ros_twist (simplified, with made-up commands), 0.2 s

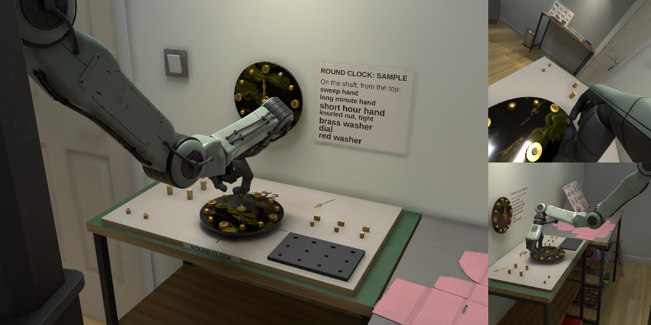R 650 -130 915, -1 1 -100, 35 94 0, 8, tips 22 37 128, 24 76 130, 8 52 89, -14 48 80. Base. Camera -572 -467 1517, 90 22 -38, 23 -97 -2

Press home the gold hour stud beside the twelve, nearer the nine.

twist: {linear: {x: 0.092, y: -0.061, z: -0.006}, angular: {x: 0.01, y: -0.01, z: -0.48}}
gripper: {position: 0.008}
thumb: {thumb_x: 0.000, thumb_y: 0.000, thumb_z: 0.000}
index: {index_x: 0.000, index_y: 0.000, index_z: 0.000}
middle: {middle_x: 0.000, middle_y: 0.000, middle_z: 0.000}
ring: {ring_x: 0.000, ring_y: 0.000, ring_z: 0.000}
cmd_vel: {linear: {x: 0.000, y: 0.000}, angular: {z: 0.00}}
